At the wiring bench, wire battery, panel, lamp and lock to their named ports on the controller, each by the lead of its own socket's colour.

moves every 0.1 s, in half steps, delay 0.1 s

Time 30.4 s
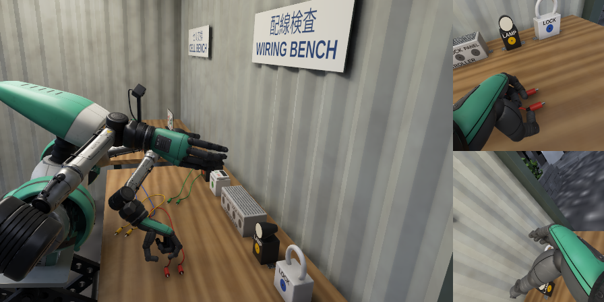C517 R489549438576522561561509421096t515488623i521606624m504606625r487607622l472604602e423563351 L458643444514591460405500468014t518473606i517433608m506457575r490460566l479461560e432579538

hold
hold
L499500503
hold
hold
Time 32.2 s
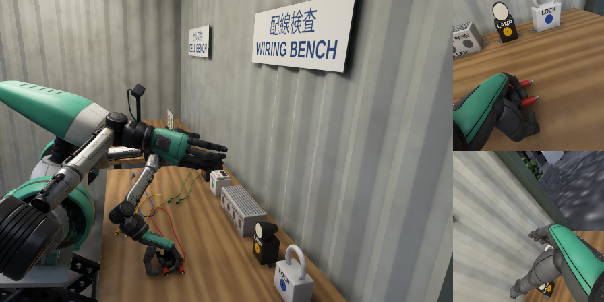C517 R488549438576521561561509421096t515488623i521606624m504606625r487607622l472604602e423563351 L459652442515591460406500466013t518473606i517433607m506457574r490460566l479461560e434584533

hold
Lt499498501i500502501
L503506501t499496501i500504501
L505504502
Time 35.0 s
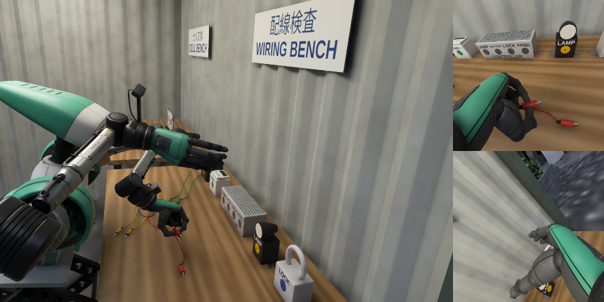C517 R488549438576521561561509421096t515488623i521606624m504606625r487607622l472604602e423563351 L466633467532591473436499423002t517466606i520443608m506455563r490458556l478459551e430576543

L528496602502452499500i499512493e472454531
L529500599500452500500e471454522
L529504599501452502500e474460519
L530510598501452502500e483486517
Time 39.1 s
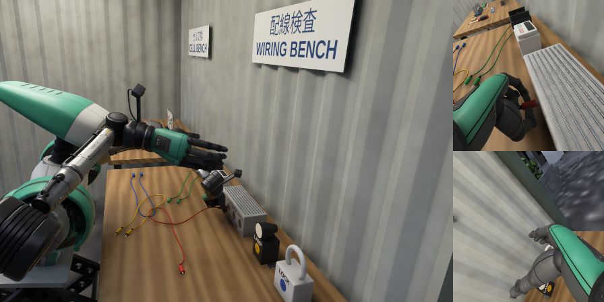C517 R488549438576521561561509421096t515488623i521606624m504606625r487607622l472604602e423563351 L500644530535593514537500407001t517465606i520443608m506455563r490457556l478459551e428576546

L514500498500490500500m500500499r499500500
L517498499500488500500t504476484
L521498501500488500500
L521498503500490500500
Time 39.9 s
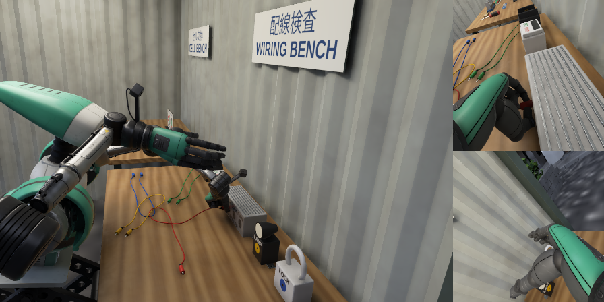C517 R487549438576521561561509421096t515488623i521606624m504606625r487607622l472604602e423563351 L503644530532593519548501412000t515464605i518442608m506455563r490457556l478459551e431579540

hold
L514500507
L514500511
L515500508
L513498505
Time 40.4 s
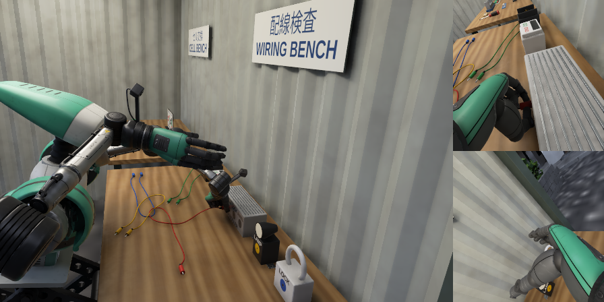C517 R488549438576521561561509421096t515488623i521606624m504606625r487607622l472604602e423563351 L503644530533593518548501412000t513464605i518442608m506455563r490457556l478459551e431579541

L507498501500510500500
L500500500500518500500
L497500499500518500500
L496498500500514500500
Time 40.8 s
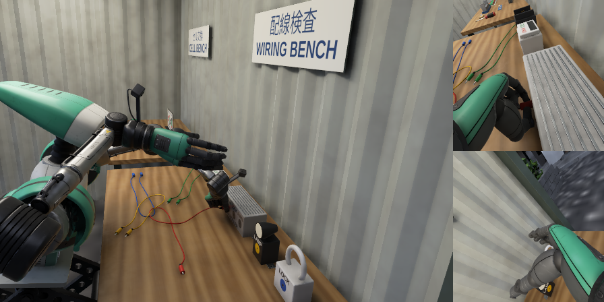C517 R488549438576521561561509421096t515488623i521606624m504606625r487607622l472604602e423563351 L503644530534593516542501409000t515464606i518443608m506455563r490457556l478459551e430578543

hold
hold
Lt504479487i505522486m500499499r500499499
Lt503483490i504518489m500499498r500499498l500499499
Lt503487493i503514492
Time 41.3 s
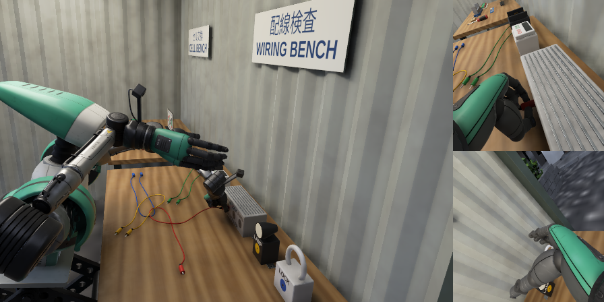C517 R489549438576521561561509421096t515488623i521606624m504606625r487607622l472604602e423563351 L502644530535593514537501407000t516464606i518443608m506455562r490457556l478459551e429577545

Lt503488494i503513493
Lt502491496i502510495m500500501
L500500500t501496498i501504498m500500501
L503500501t500500499i500499500r500500501
Lt500501500
L500498500t500501500i500499500
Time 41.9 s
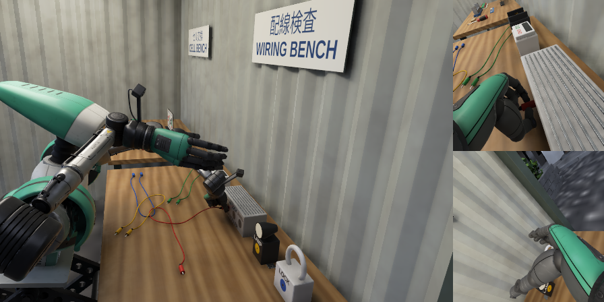C517 R488549438576521561561509421096t515488623i521606624m504606625r487607622l472604602e423563351 L502644530535593514537500407003t516466607i518442609m506454562r490457555l478458550e429576545

L497490499t500502500i500499500
L495480498500502500500t500506501i499494499m500501502r500501501l500501502
L485470492500510500500t500509500i498490499m500501506r500502503
L475464481500520500500t501505500i499492499r500502507l500501504
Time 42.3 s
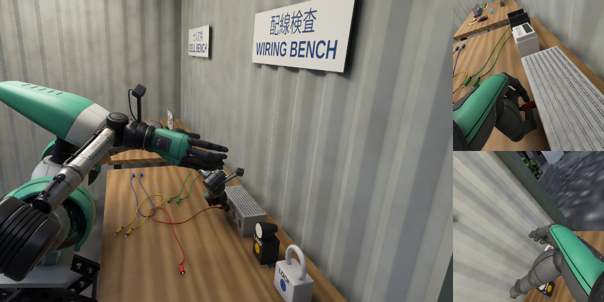C517 R489549438576522561561509421096t515488623i521606624m504606625r487607622l472604602e423563351 L502642530535593514536501407007t516469607i518439609m506455562r490457556l478458550e428575545

L464458461500532500500i500497500m500500506r500500505l501502506
L457458441502542499500m500500506r500500503l501501504
L450462422501548497500r500500502
L449470409499552498500m500501504r500500502l500500502
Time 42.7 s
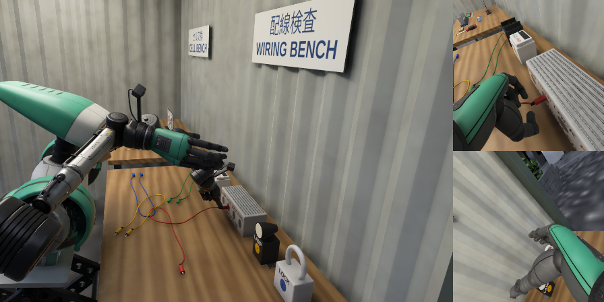C517 R489549438576521561561509421096t515488623i521606624m504606625r487607622l472604602e423563351 L496635523537592507517501401015t517474607i517432608m506456570r490458562l478460556e424569550

L450478402500554500500r500500502
L451486399500556500500r500500502
L453492399499556498500m500500501l501500501e495480489
L454496398497554499500r500501501e498482486
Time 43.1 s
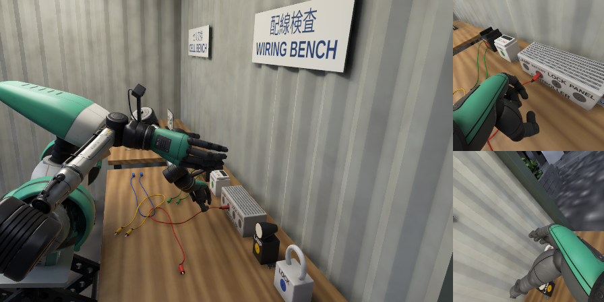C517 R488549438576521561561509421096t515488623i521606624m504606625r487607622l472604602e423563351 L486630503539592493480501402014t517474607i517432608m506457574r490459564l478460558e421563551

L456500397498554501500r500501501
L458506396500554500500l500501501
L460510395499556498500
L463516396497556499500
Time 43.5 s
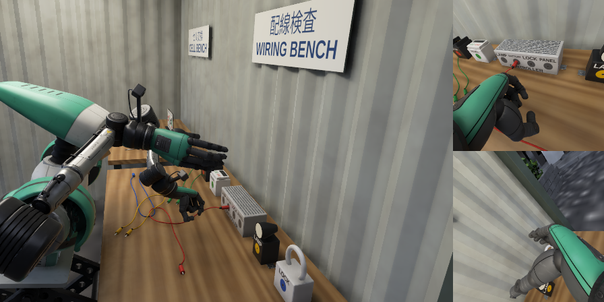C517 R488549438576521561561509421096t515488623i521606624m504606625r487607622l472604602e423563351 L477630482534592479446501416014t517474607i517432608m506457574r490460566l479460559e421560547

L465520397497554499500
L468526398497554499500
L473534409497550499500
L482538424498544501500
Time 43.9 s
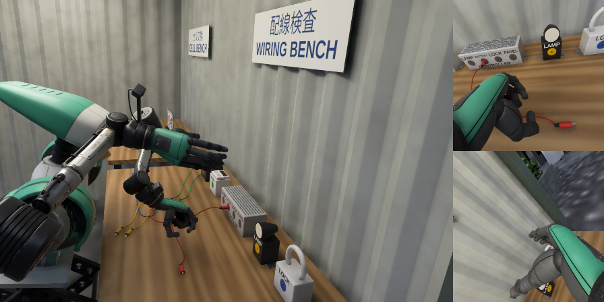C517 R488549438576521561561509421096t515488623i521606624m504606625r487607622l472604602e423563351 L469634461524591467418501442014t517474607i517432608m506457574r490460566l478461559e425562541

L493538448498532501500
L500532467497524499500
L502520486
hold
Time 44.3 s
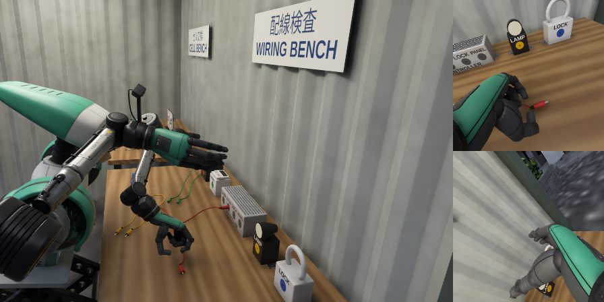C517 R489549438576522561561509421096t515488623i521606624m504606625r487607622l472604602e423563351 L466642448515591461406500465014t517474607i517432608m506457574r490460566l478461559e429567537

L500500500500500500500
hold
hold
L506506499
L512516497
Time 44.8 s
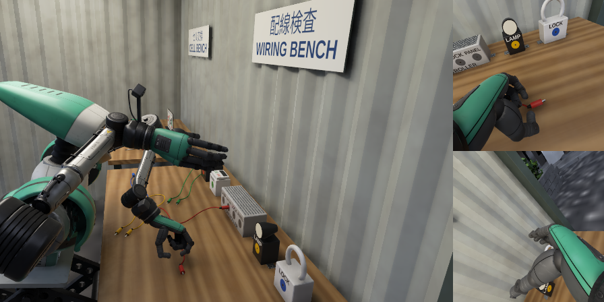C517 R488549438576521561561509421096t515488623i521606624m504606625r487607622l472604602e423563351 L466642448514591460406500466014t517474607i517432608m506457574r490460566l478461559e429567537

L516526492500498500500
L519532489
L518536492500498500500
L511536495500498500500
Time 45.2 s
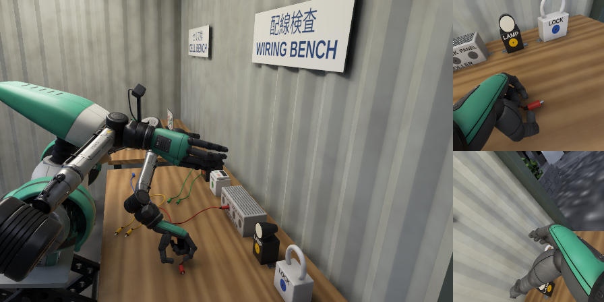C517 R488549438576521561561509421096t515488623i521606624m504606625r487607622l472604602e423563351 L469646447515591461406500465014t517474607i517432608m506457574r490460566l478461559e430570535

L505528497
L502520499
hold
L501504502500498500500
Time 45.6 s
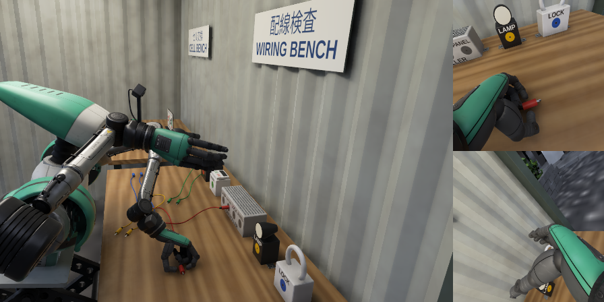C517 R488549438576521561561509421096t515488623i521606624m504606625r487607622l472604602e423563351 L471652446515591461407500465014t517474606i517432608m506456574r490460566l478461559e432574533

Le500498496
L500504500
Li499500500
hold
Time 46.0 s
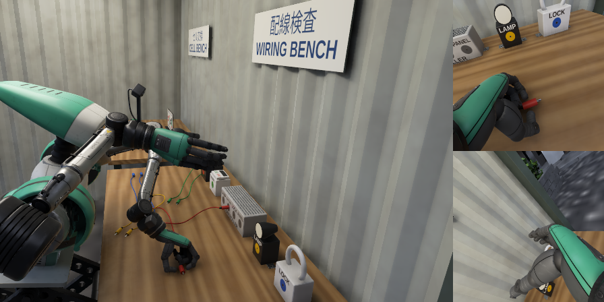C517 R488549438576521561561509421096t515488623i521606624m504606625r487607622l472604602e423563351 L471652446515591461407500464014t518474606i518433608m506456574r490460566l478461559e432573532

Lt500496500i500504500
Lt500495500i501505500
L501506502
Li501505500
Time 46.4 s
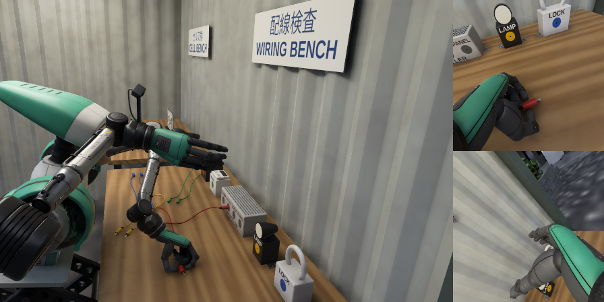C517 R488549438576521561561509421096t515488623i521606624m504606625r487607622l472604602e423563351 L471652446515591460407500464010t518471606i518435608m506457574r490460566l478461559e432573532

Li500505501
Lt499498501
Lt499497500i500505500
Lt499497500i500505500
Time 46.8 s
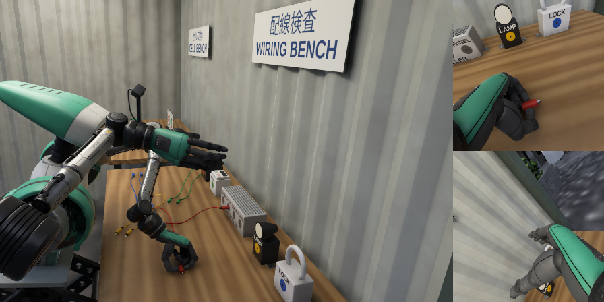C517 R488549438576521561561509421096t515488623i521606624m504606625r487607622l472604602e423563351 L471652446516591461407500464005t518468606i518440608m506457574r490460566l478461559e432574532

Lt499500500i500501500
Lt500495498i501506497m500500498r500500499l501500499
Lt501490495i502510494m500500497r500500497l501500497
Lt501487494i502512493m500500497
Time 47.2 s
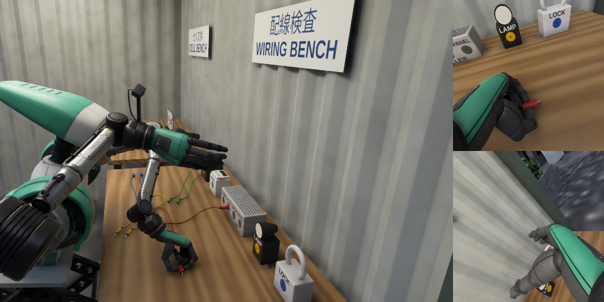C517 R488549438576521561561509421096t515488623i521606624m504606625r487607622l472604602e423563351 L471652446516591461407500464003t518467606i518442608m506457574r490460566l478461559e432574532

Lm500500497r500500497
Lm500500497r500500497l501499497
L498500501m500500497
L498496501m500500497r500500497
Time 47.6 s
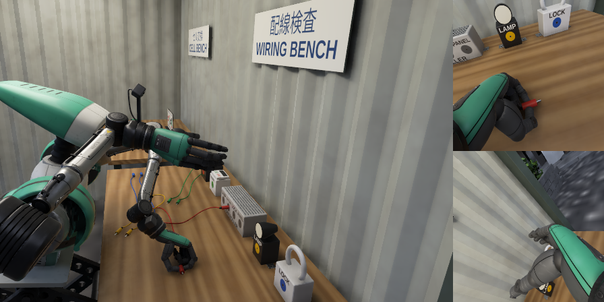C517 R488549438576521561561509421096t515488623i521606624m504606625r487607622l472604602e423563351 L471653446515591461407500464001t518466605i519443607m506456569r490460561l479461555e432574532

L498480505499496503500m500500497r500499497l500500498
L499462512497492508500t501491496i502509496m500500497l500500498
L496448533494486511500t500495498i501506498m500500497r500499497l500500498
L490444555492480517500m500500497l500499498
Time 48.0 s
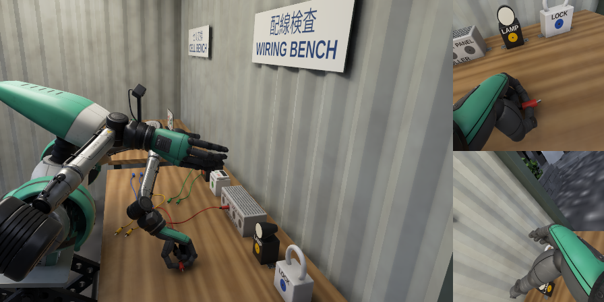C517 R489549438576521561561509421096t515488623i521606624m504606625r487607622l472604602e423563351 L471649447514591460408498461001t518466606i519443607m506456566r490459559l479460553e431572534

L487446581491476518500m500499498r500499498
L483454596490474520500t500493497i501508496
L483464605489474518500t501492496i502510495m500499499r499499499l500499500e444486592
L483470610489474518500t501490495i502511494r499499499e436494594
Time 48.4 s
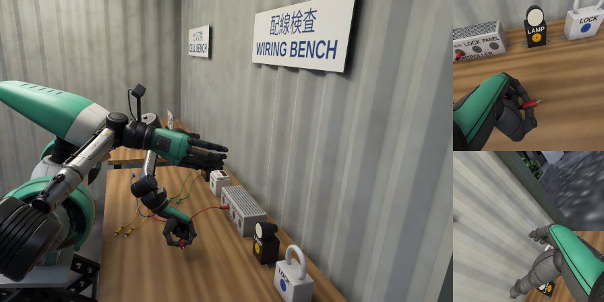C517 R489549438576521561561509421096t515488623i521606624m504606625r487607622l472604602e423563351 L468639461510590457416485448002t518466606i518442608m506456563r490458556l479459551e424568548

L484478611488474517500t501489495i502511494l500499500e429502593
L482482612488472517500t501488494i502512493e424510588
L483486614489472514500r500499500e417512583
L483488614490472511500e413514574
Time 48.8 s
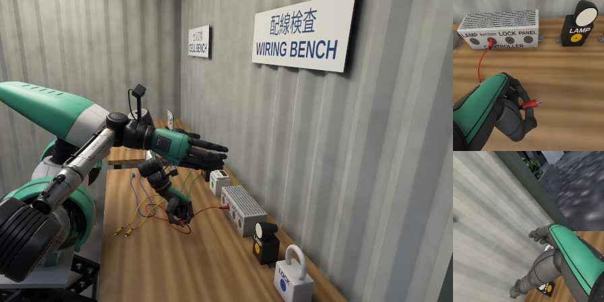C517 R489549438576521561561509421096t515488623i521606624m504606625r487607622l472604602e423563351 L465634482509587451429471436002t517466606i518443608m506455562r490457556l478458551e411568567

L484490613492474511500
L484490611491474509500
L484494611493474508500
L485496611495472504500i502511494
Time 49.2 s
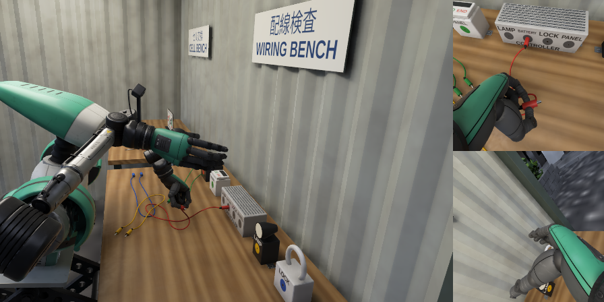C517 R488549438576521561561509421096t515488623i521606624m504606625r487607622l472604602e423563351 L462632505512584447444461426002t517466606i519443608m506455562r490457556l478458551e393572581

L486498612497472504500
L485498611498474501500i503512493
L485498611501474502500i502511494
L485500611504472500500t501490495i502510495
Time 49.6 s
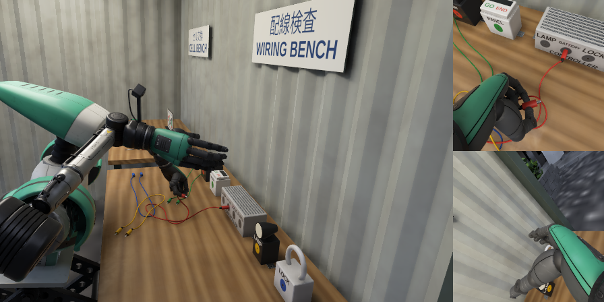C517 R488549438576521561561509421096t515488623i521606624m504606625r487607622l472604602e423563351 L459631527520582447460457419002t517466606i518443608m506455562r490457556l478458551e375579588

L487502610506472499500t501492496i501508496
L487504610508472498500t501491496i502509495
L487504610508474498500t501490495i502511494
L487504610511474499500t501491496i502509495
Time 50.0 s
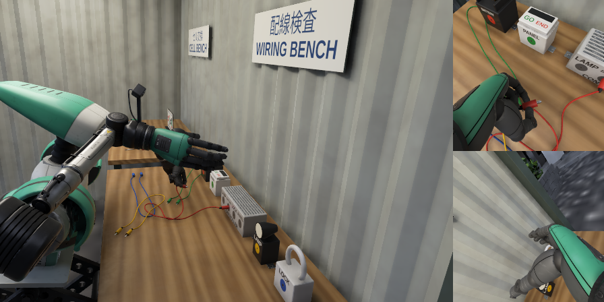C517 R488549438576521561561509421096t515488623i521606624m504606625r487607622l472604602e423563351 L457631550530584454476460412002t518466606i518443608m506455562r490457556l478458551e362586590

L489506609514474498500
L490506606517474499500
L492508605517472499500t502490495i502511494
L493510607518472500500t502488494i502512493
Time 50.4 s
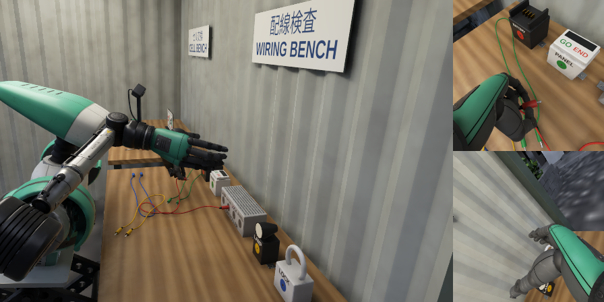C517 R488549438576521561561509421096t515488623i521606624m504606625r487607622l472604602e423563351 L455633572538587467491468406002t518466606i519443608m506455562r490457556l478458551e354590590

L493512607520474500500
L494514606521474501500
L496516605521474503500
L500520604522472505500e521490503
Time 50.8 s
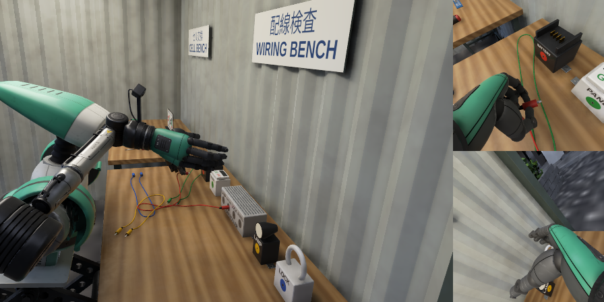C517 R488549438576521561561509421096t515488623i521606624m504606625r487607622l472604602e423563351 L454635594542590486509480402002t518466606i519443608m506455562r490457556l478458551e352591590

L505522595521474503500e529488504
L509522582520478504500e534486506
L515526559515484504500e539490504
L518522538512488503500
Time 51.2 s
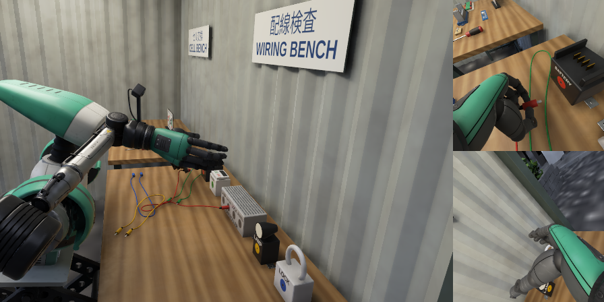C517 R488549438576521561561509421096t515488623i521606624m504606625r487607622l472604602e423562351 L454640614540591505526494404002t518466606i519443608m506455562r490457556l478458551e357590590

L513514518507492501500
Lt501492496i501508496
Lt500495497i500505497
hold
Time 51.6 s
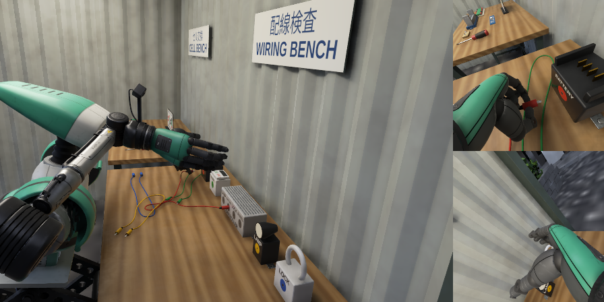C517 R489549438576521561561509421096t515488623i521606624m504606625r487607622l472604602e423563351 L457643620538592513532500405002t518466606i519443608m506455562r490457556l478458551e362588591

Li501506497
Lt501495498
L505498502
L525500506500496500500
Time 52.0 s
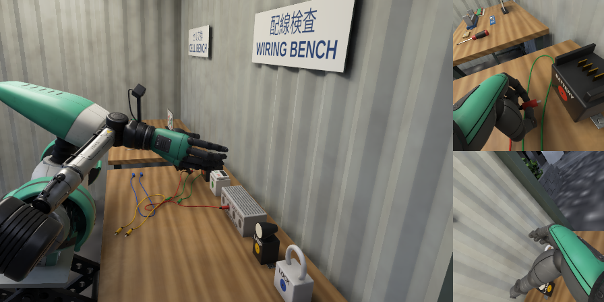C517 R489549438576522561561509421096t515488623i521606624m504606625r487607622l472604602e423563351 L457643620538592513532500405002t518466606i518442608m506455562r490457556l478458551e362588591

L543500511500492500500
L550502512500492500500
L541500512500494500500
L523500507
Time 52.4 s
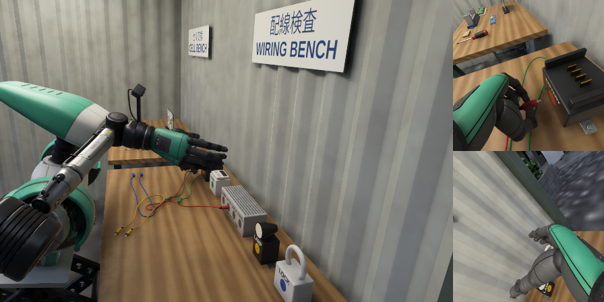C517 R488549438576521561561509421096t515488623i521606624m504606625r487607622l472604602e423563351 L464643621538592514536500407002t518466606i518442608m506455562r490457556l478458551e370586590

hold
hold
hold
L500498500
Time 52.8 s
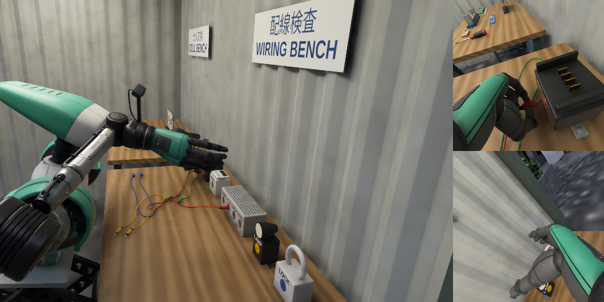C517 R488549438576521561561509421096t515488623i521606624m504606625r487607622l472604602e423563351 L467644622537592515537500407002t518466606i518442608m506455562r490457556l478458551e374586590

hold
L503500501
L505500502
L510500502
L511498504
L512498503
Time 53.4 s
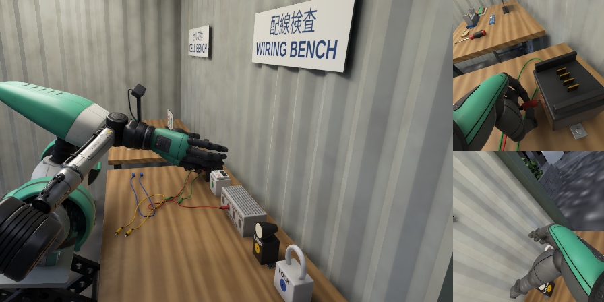C517 R488549438576521561561509421096t515488623i521606624m504606625r487607622l472604602e423563351 L468644623538592515537500407002t518466606i518442608m506455562r490457556l478458551e375586589

L510498502t500494497
Lt501492496i501508496
Lt501491496i502510495
Lt501490495i502511494
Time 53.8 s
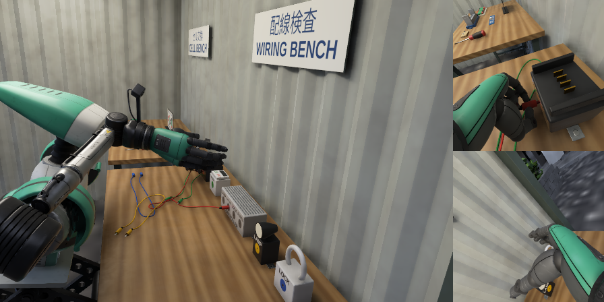C517 R488549438576521561561509421096t515488623i521606624m504606625r487607622l472604602e423563351 L469643623537592515537500407002t517466606i518442608m506455562r490457556l478458551e376585589

Lt501489495i502512494
Lt502482490i504518489m500500501
L505500497500500500500t504476485i506523483
L510500498500498500500t504475484i506523482
L516500497500492500500i506524482
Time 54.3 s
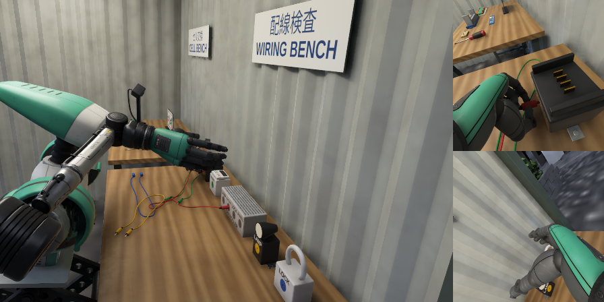C517 R488549438576521561561509421096t515488623i521606624m504606625r487607622l472604602e423563351 L469643623537592515538500407001t517465606i518443608m506455563r490457556l478458551e377585589

L521500497500488500500m500500499
L523500498500488500500
L526500499500490500500
L527500501
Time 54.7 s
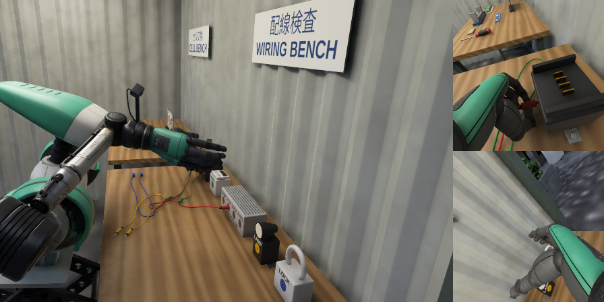C517 R488549438576521561561509421096t515488623i521606624m504606625r487607622l472604602e423563351 L469643623536592518544500410001t516465606i518442608m506455563r490457556l478458551e380585588

L525500502499498498500
hold
hold
hold
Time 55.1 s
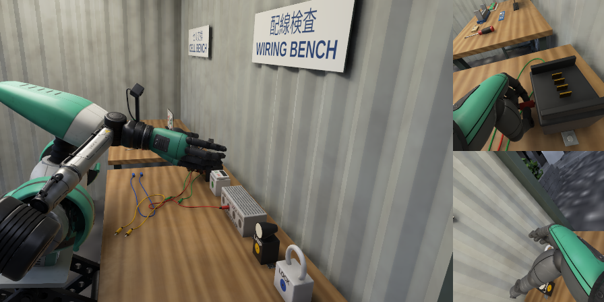C517 R487549438576521561561509421096t515488623i521606624m504606625r487607622l472604602e423563351 L470644623536592519548499412000t514464605i518442609m506455562r490457556l478458551e383585588

L522498499
hold
L522496499
L522494499
hold
L522498501
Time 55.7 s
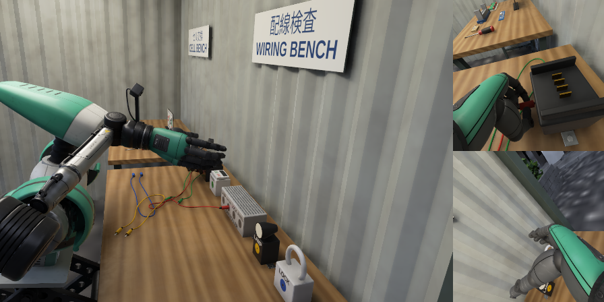C517 R488549438576521561561509421096t515488623i521606624m504606625r487607622l472604602e423563351 L470644624536592519548499412000t513464605i518442609m506455562r490457556l478458551e383585588

L523502502
L523504502
L523502502
L524500500
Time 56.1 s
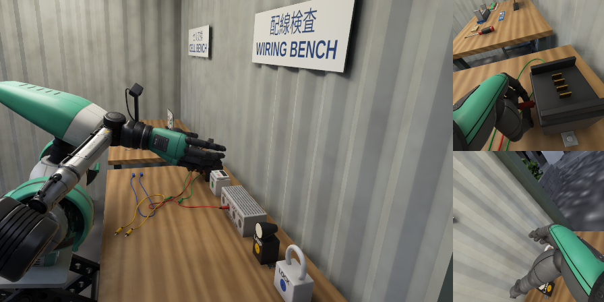C517 R487549438576521561561509421096t515488623i521606624m504606625r487607622l472604602e423563351 L471644624536591519548500412000t513464605i518442609m506455562r490457556l478458551e383585588

hold
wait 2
L524496500
L526494499
hold
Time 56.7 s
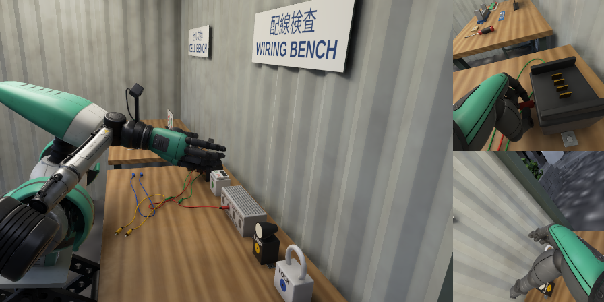C517 R487549438576521561561509421096t515488623i521606624m504606625r487607622l472604602e423563351 L471644624536592519548499412000t513464605i518442609m506455562r490457556l478458551e383585588

L524498500
L525502502
L524504504
L526502503
